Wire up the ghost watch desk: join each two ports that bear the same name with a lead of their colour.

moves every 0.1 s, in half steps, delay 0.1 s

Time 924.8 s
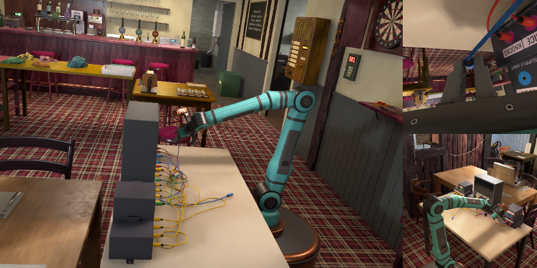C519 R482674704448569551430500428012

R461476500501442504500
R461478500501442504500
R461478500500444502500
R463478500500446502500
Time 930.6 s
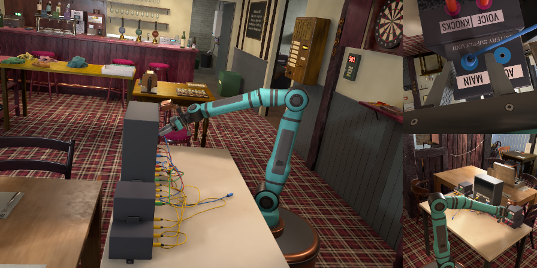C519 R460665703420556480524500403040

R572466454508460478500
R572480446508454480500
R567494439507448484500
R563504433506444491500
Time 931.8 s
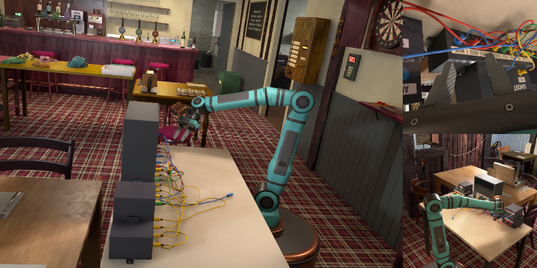C519 R487663677460570440583500445040

R559516430502442498500
R557516431502442498500
R557514431502442500500
R559514430502442500500
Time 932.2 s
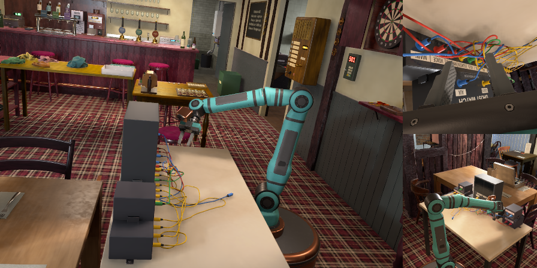C519 R494666668477571433595500468040

R559514430502442500500
R559516430502442500500
R559516430502442500500
R559516430502442500500
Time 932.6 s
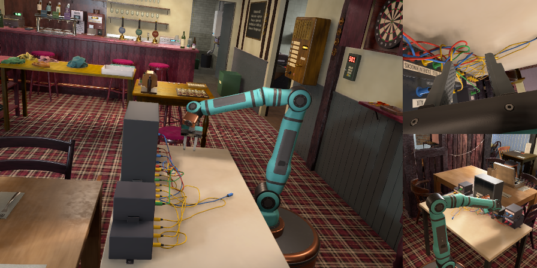C519 R503668658497572431600500496040

R559516432502442500500
R559516432502442500500
R557516433502442502500
R557516433502442502500
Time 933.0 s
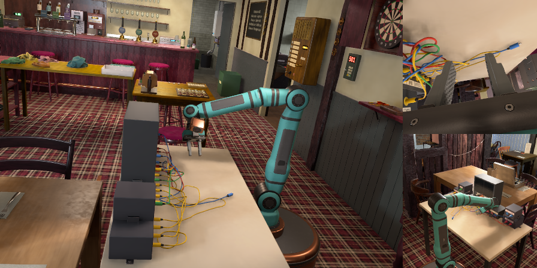C519 R511671648517573434597500526040

R558514434502442502500
R558514434502442502500
R560514434502444502500
R558514434502444502500
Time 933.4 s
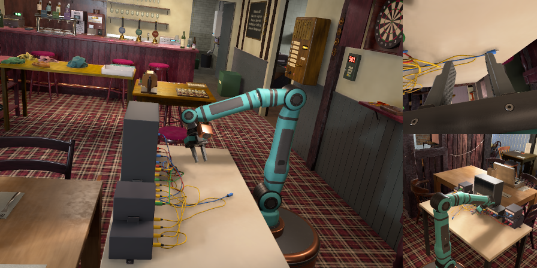C519 R520674636537575445583500556040

R558516434502444502500
R556516437502444502500
R558516436502444502500
R558514436500444502500
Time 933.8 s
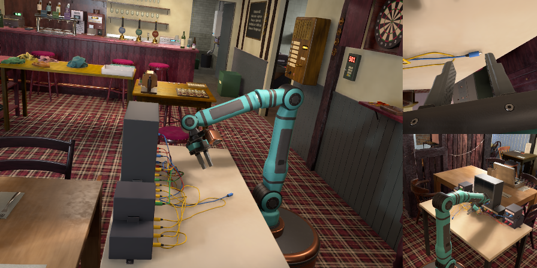C519 R529676626550576459563500578040

R558514436500442502500
R556514437500442502500
R556516437500444502500
R556514437500444502500
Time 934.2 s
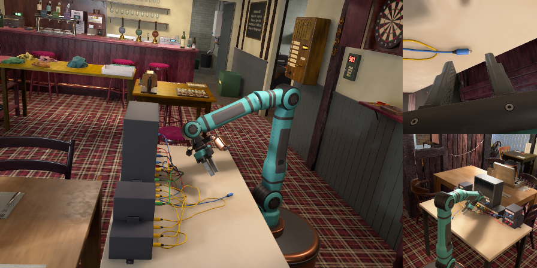C519 R537679617559577476537500593040

R554514439500446502500
R551514442500446502500
R544512450500454502500
R536508459500464502500
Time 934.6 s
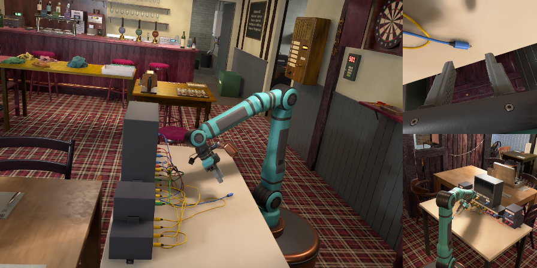C519 R545682607562578495509500600040

R523504475500476502500
R514502487
hold
hold
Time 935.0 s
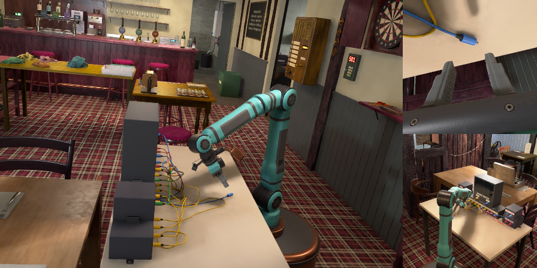C519 R549683602561579505493499600040

hold
R507504503499500494500
R513512503499500488500
R521526504501498477500
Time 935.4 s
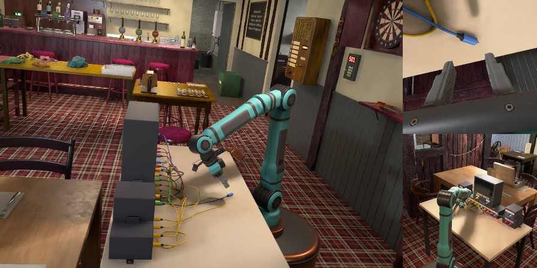C519 R550683602562578505492500600040

R529536504502498469500
R533546503503496465500
R531550503502496463500
R525548503503496469500
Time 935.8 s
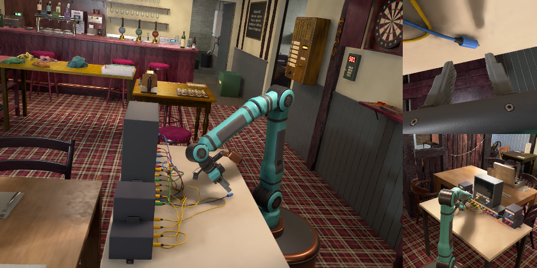C519 R553688602571570507491500600040

R515544503503498477500
R509530502
R505518503501500494500
hold
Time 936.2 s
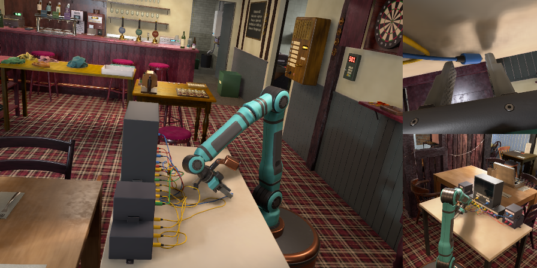C519 R556696602581558509489500599040

R500500502
hold
hold
hold
R500498502500500500460
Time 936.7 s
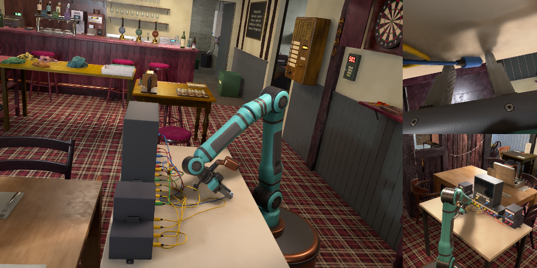C519 R556696602581558509489500599040

hold
hold
R502498502
hold
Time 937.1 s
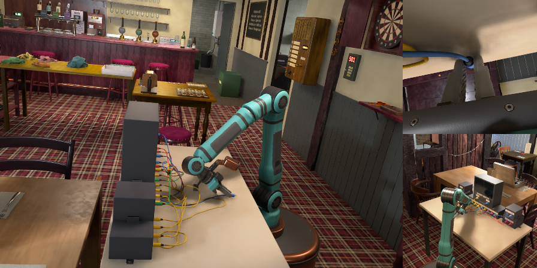C519 R556696602581558509489500599012

hold
hold
R499476506498504502500
R496454511499510506500
R487428523499522513500
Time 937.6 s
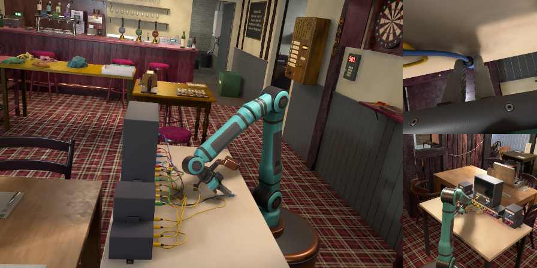C519 R556695602581558508490500599012

R478418533500532518500
R468426544500542518500
R461440549501550514500
R456458552500554508500
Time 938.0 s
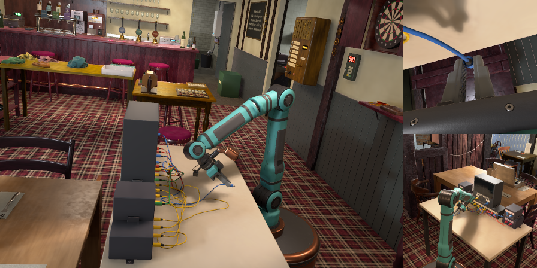C519 R553684607576565495506500600012

R453472555501556504500
R453480555500556502500
R453484555500556502500
R453486555500556502500
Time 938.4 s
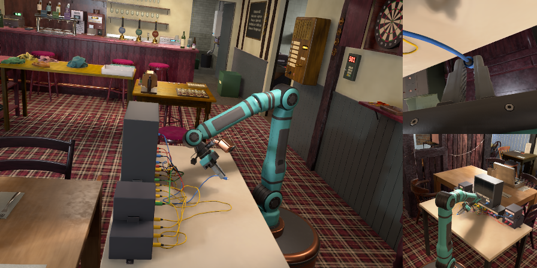C519 R545680615570566474534500594012

R453486555500556502500
R453486555500556502500
R451488556500556500500
R451488558500558500500
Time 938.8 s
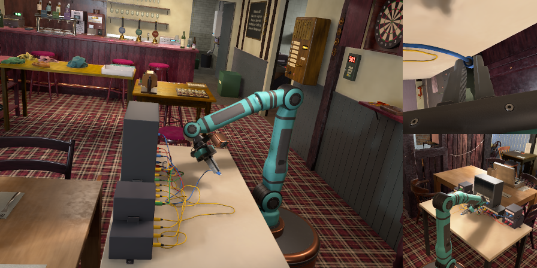C519 R538678623560567455560500580011

R451486556500558500500
R451486556500558502500
R453486555500556502500
R451488556500556502500
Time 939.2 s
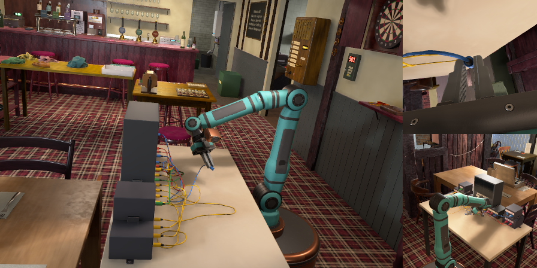C519 R530676631544566439581500559011

R451488558502556500500
R451486558502558500500
R451486558502558500500
R451486558500558502500
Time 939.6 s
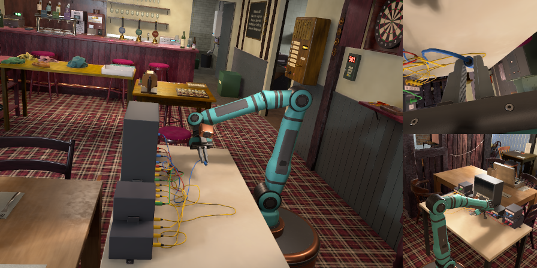C519 R523675640525567430594499533011

R451486558500556502500
R449486558500556502500
R449486558500556502500
R449486558500558502500
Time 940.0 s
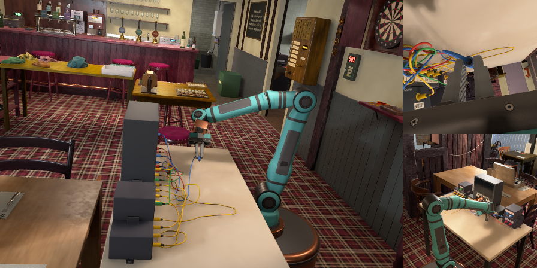C519 R515673648504567425600499504012

R451486558500558502500
R451486558500558502500
R451486558502558502500
R451486558502558500500
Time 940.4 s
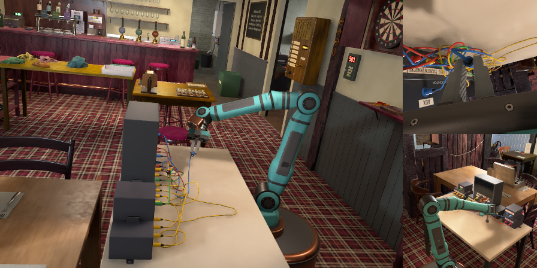C519 R507671657481566428597500475012

R449486560502558500500
R449486560500558500500
R449486560500556502500
R451486560500558502500
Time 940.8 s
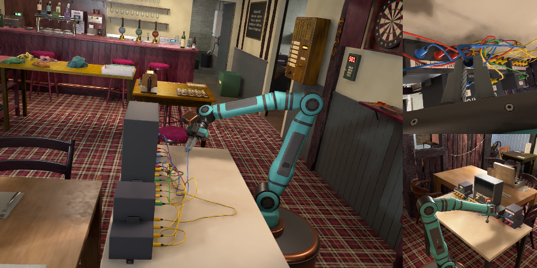C519 R500669666462567436585499448012

R451486560502558502500
R451486560502558502500
R453486557502554502500
R466488544500540502500
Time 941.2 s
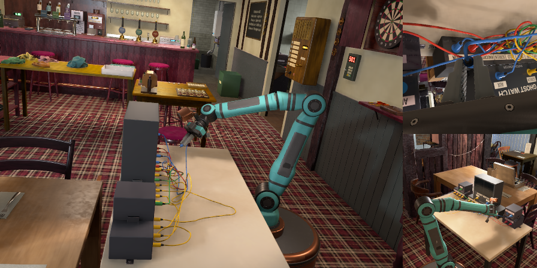C519 R492668674445567451566499425012

R481490527500524502500
hold
R499496504
hold
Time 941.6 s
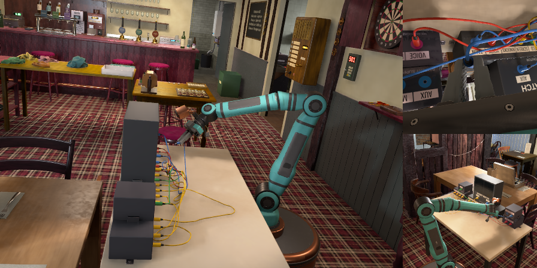C519 R488667679438567459555500417012

hold
R485494517500516500500
R467492536500534500500
R439490550500548502500
R420490554499554506500
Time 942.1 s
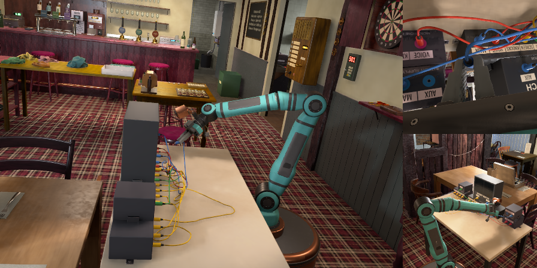C519 R487666680436567462550500414012

R400496550499552513500
R393500543497548517500
R400502532498538519500
R419504523497528517500
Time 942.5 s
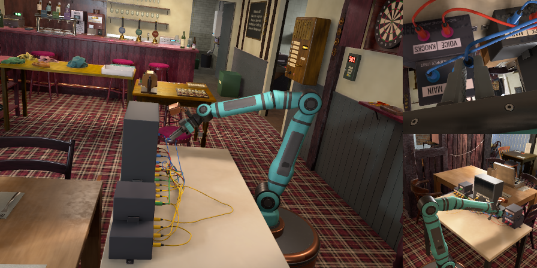C519 R473666688426564480525500403012

R448504513499518513500
hold
hold
hold
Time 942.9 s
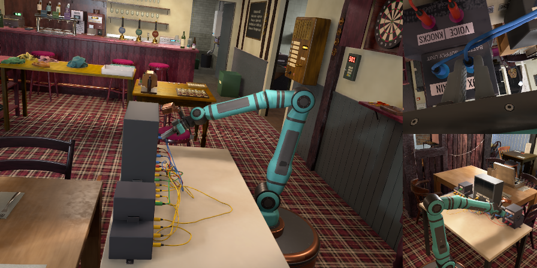C519 R463667691419558489513500401012

hold
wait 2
R496496499
R491496498
R485496497
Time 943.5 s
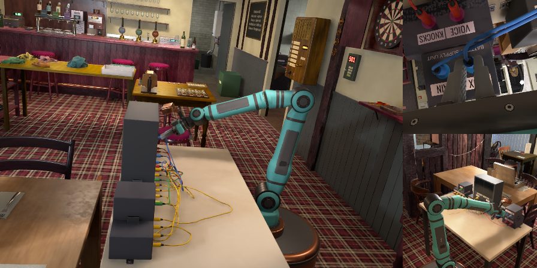C519 R462667691419558490512500401012

R483496497
R479496496498498502500
R474496495499498506500
R476498495
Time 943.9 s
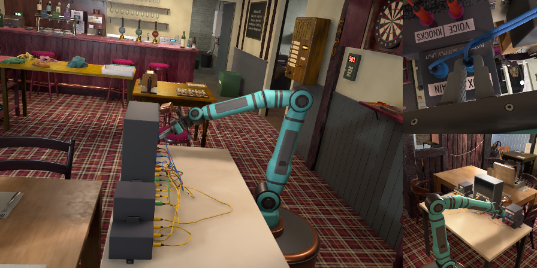C519 R461667691419558490512500401012

R481498496499500506500
hold
hold
hold
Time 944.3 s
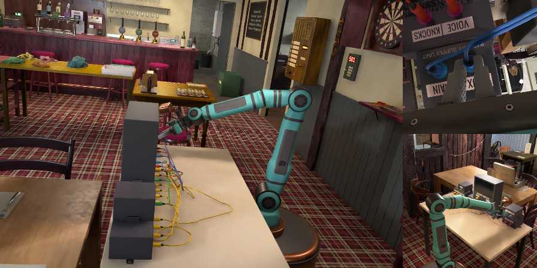C519 R459667691419557490513500401012

hold
R496496499500500502500
R504496501
R507496503500500500500
hold
R506496501
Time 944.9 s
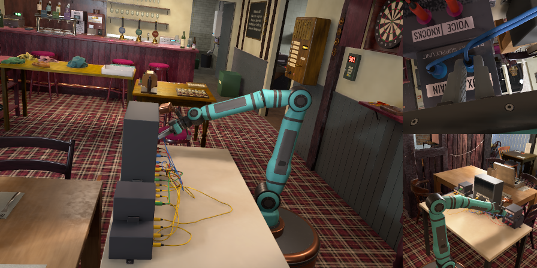C519 R459667691419557490513500401011

hold
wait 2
R504498501500500500519
R502496502
hold
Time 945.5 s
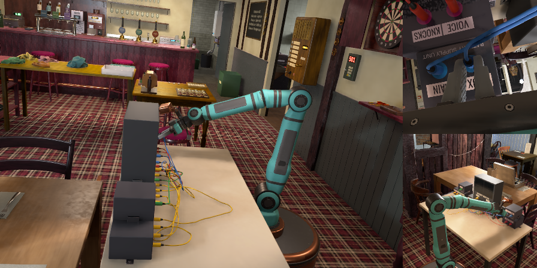C519 R459667691419557489513500401018

R502496500
R513486501
R529472502502500498500
R555458507502500491500
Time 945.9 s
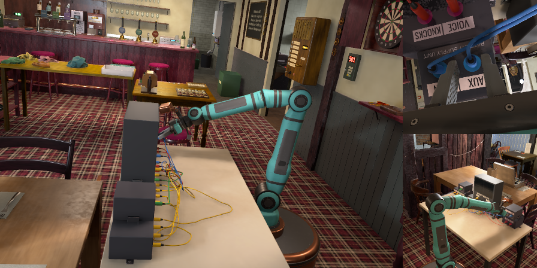C519 R459667691419557489513500401030

R580448510503500485500
R603448513503500477500
R616450516504500472500
R620454517504500471500
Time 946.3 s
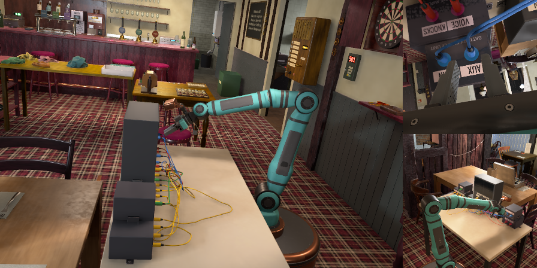C519 R467661691421561490513500401030

R614460516504502471500
R595466514503502475500
R574474511502500481500
R546484506501500487500
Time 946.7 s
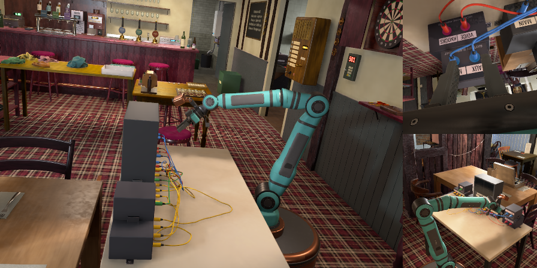C519 R486654694432573491513500401030

hold
hold
hold
hold
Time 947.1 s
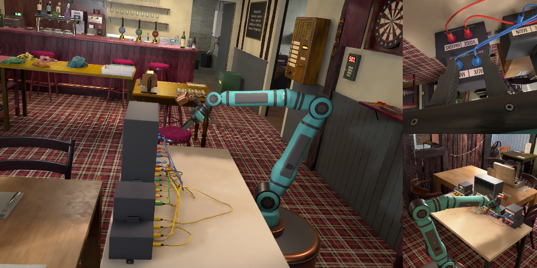C519 R491652695436576492513500401030

hold
hold
hold
hold
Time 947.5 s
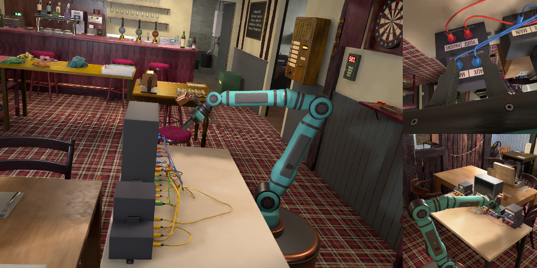C519 R491652695436577492513500401030

hold
hold
hold
hold
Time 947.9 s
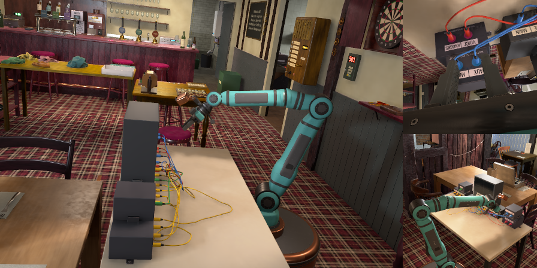C519 R491652695436577492513500401030

done
